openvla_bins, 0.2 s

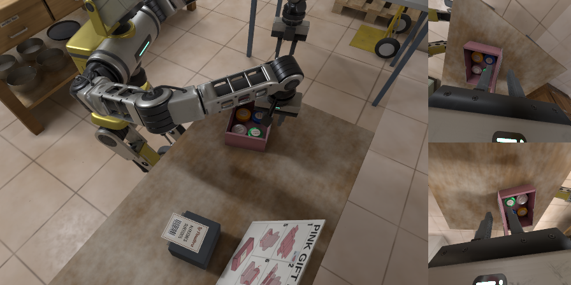R 168 -65 781, 5 41 91, -97 -20 14, 32. L 240 -298 940, -4 69 72, 97 20 -14, 33. Base. Camera 846, -2 -57 -82

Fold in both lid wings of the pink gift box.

128 134 141 128 130 131 74 127 138 138 128 128 128 76 128 128 128
